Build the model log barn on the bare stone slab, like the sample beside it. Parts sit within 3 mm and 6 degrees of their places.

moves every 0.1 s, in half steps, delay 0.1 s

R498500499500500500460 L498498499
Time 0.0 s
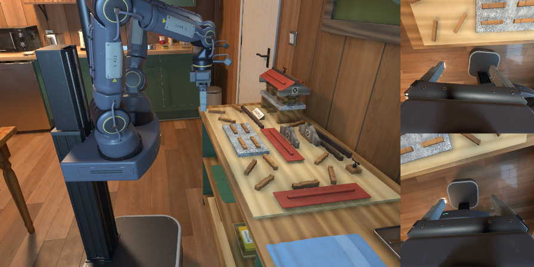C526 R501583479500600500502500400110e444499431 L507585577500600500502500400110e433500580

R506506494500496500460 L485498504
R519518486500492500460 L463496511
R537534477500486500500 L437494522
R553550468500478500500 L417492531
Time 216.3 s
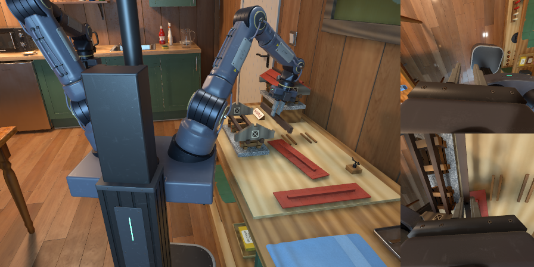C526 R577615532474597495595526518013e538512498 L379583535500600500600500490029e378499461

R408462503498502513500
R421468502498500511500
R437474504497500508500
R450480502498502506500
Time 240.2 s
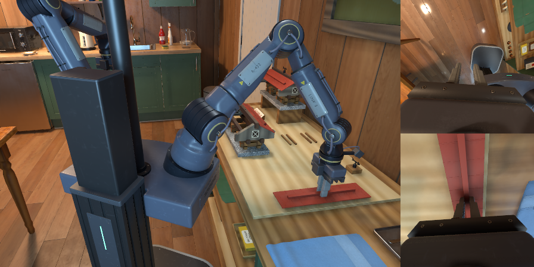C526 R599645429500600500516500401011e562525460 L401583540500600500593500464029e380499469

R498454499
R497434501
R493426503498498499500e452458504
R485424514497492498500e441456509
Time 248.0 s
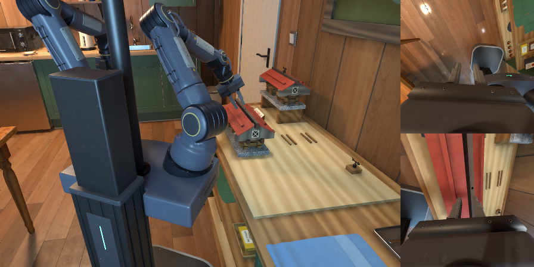C526 R547602526545589508588454515025e475510474 L401584540500600500593500464029e381499469

R595508441498500513500
R595508441498500513500e600476495
R594508443498500511500
R594508443498502511500
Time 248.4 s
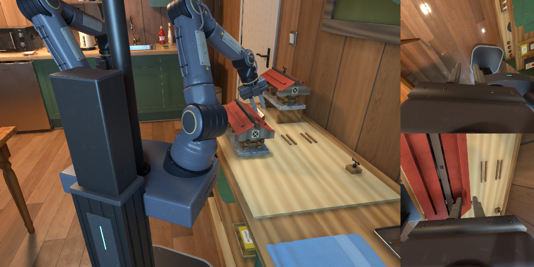C526 R567604514536593506592464515025e496504472 L401583540500600500593500464029e381499469

R597508442498502513500
R598506441498500513500
R596506440499500512500
R595508441499500512500e588516492
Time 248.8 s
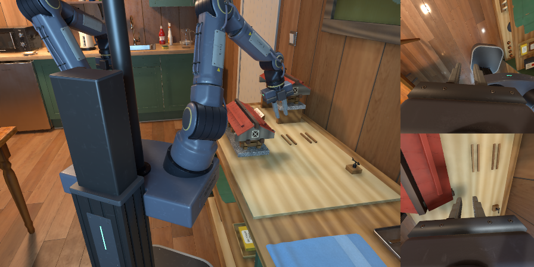C526 R587606502527596505595473516025e518503469 L401583540500600500593500464029e380499469

R594508443497500512500
R595508441497500512500
R594506443499500512500
R592506442499500512500
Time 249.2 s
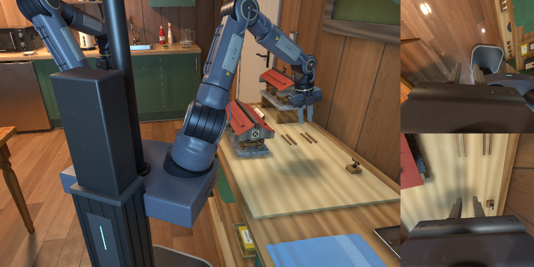C526 R607608490518598503597482516025e535509468 L401583540500600500593500464029e380499469

R595508441498500513500e583550505
R595508441498502513500e585560507
R595510441498502511500e588568499
R591512443498500511500e586574491
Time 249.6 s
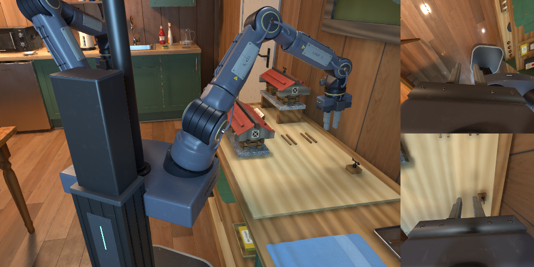C526 R627609479508600502598492516025e553521468 L401583540500600500593500464029e380499469

R584526448498500511500e585582485
R572542454499500509500e576584481
R548554468499500504500e557572488
R528558480501500503500
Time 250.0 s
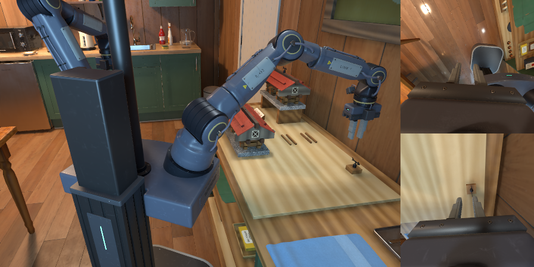C526 R644617468501600500599499516025e569538465 L401583540500600500593500464029e380499469

R512556493
R504544498
R498532499
R498524499
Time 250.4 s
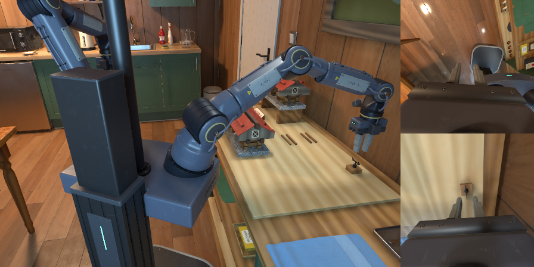C526 R646628467499600500599501516025e572544465 L401583540500600500593500464029e380499469

R498518499
R498514499
R498508499
R498504499
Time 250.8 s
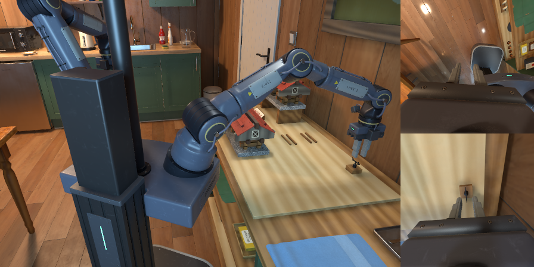C526 R647632467500600500599500516025e573546465 L401583540500600500593500464029e380499469

R498502499
R497502498
hold
hold
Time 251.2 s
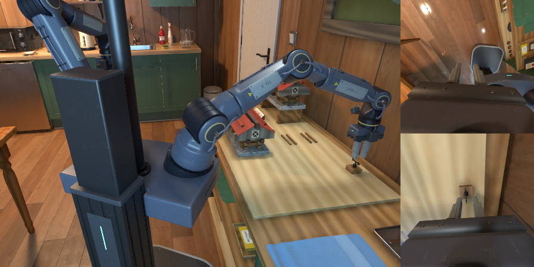C526 R646633467500600500599500516025e573546465 L401583540500600500593500464029e380499469

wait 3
R496496499
R494496501
hold
hold
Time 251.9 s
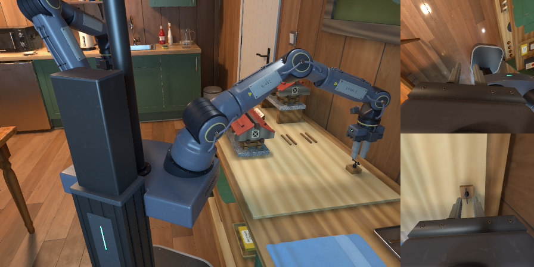C526 R646633467500600500599500516025e573546466 L401583540500600500593500464029e380499469

hold
R497510501
R494522501
R494534501
R496538502
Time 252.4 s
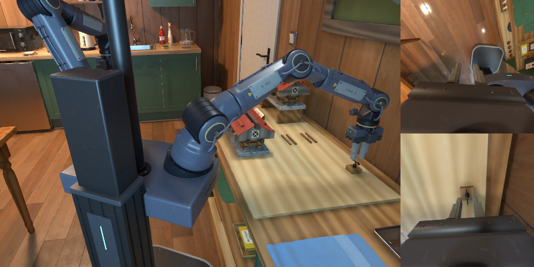C526 R646636467500600500599500516025e573547466 L401583540500600500593500464029e380499469

R497538501
R498526499
R498512496
hold
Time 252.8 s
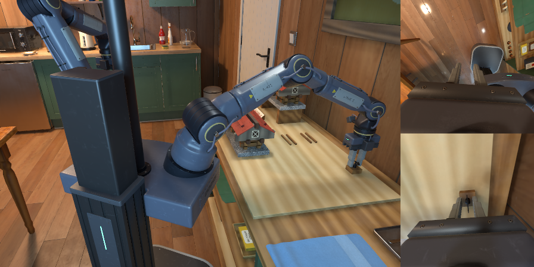C526 R645643468500600500599500516025e575551466 L401583540500600500593500464029e380499469

R498498499
R498498499500500500475
hold
hold
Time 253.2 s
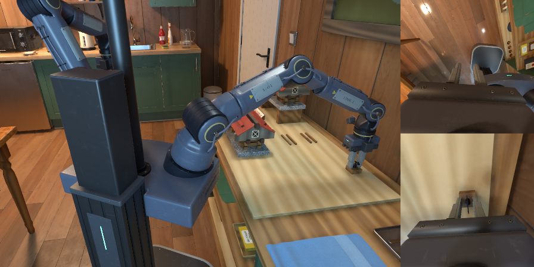C526 R645643467500600500599500516018e575551466 L401583540500600500593500464029e380499469

hold
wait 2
R497494501
R497482501
R496468499
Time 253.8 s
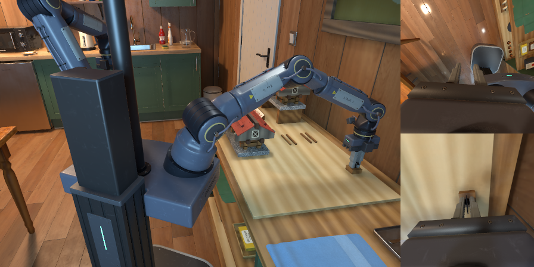C526 R645643468500600500599500516011e574550466 L401583540500600500593500464029e380499469

R491458503e483474508
R481454511
R464454524
R446456534
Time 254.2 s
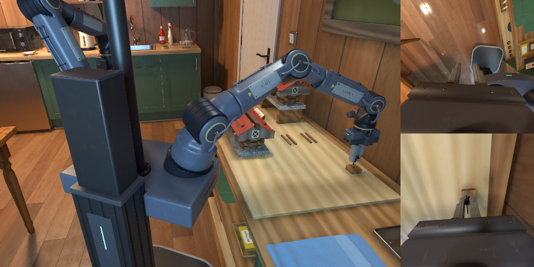C526 R643635469500600500599500516011e570543468 L401583540500600500593500464029e380499469

R431460545
R418464553
R414468556e435442528
R409468559e431444528
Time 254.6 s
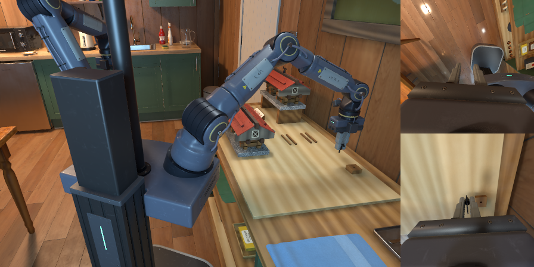C526 R628627479500600500599500516011e558529473 L401583540500600500593500464029e380499469

R411468561e432450522
R409468559e432452515
R410470558e433458510
R412470559e434462508
